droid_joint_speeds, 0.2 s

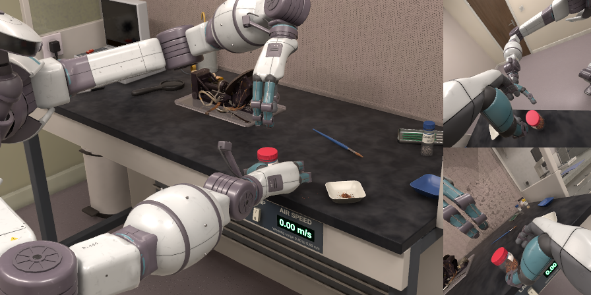R joints 121 54 -92 111 -94 12 -105, 766 -2 46, -11 92 -37, 99 11 0, 76, tips 21 10 153, 29 106 154, 6 106 154. L joints 129 33 -69 82 119 -89 -48, 760 52 171, 0 -2 -100, 23 97 -2, 71, tips 21 -12 153, 34 -103 155, 9 -104 155. Torso joints 276. Camera 749 -1368 744, -7 91 -42, 100 5 -5

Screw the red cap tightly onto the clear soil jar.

[-0.33, 0.26, 0.55, -0.08, 1.14, 0.36, -1.25, 0.36, 0.000, 0.000, 0.000, 0.000, 0.000, 0.000, 0.000, 0.000, 0.000, 0.08, -0.01, 0.01, -0.04, 0.01, -0.02, 0.09, 0.40, 0.000, 0.000, 0.000, 0.000, 0.000, 0.000, 0.000, 0.000, 0.000, -0.001]
